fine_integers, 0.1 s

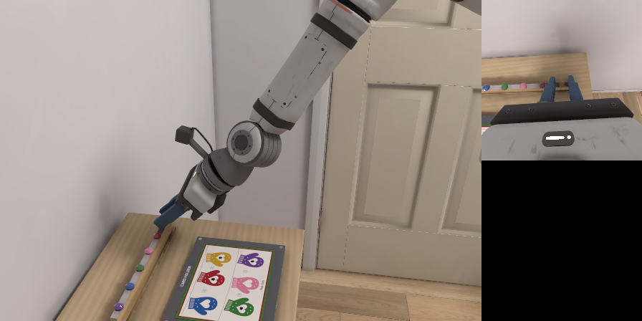R 810 76 51, 72 -12 -69, -17 -99 0, 24. Camera 683 790 548, -1 -88 -48, -100 2 -1
80980,7554,5054,28193,-2363,12118,2412

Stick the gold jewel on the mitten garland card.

80998,7464,5123,28194,-2362,12114,31
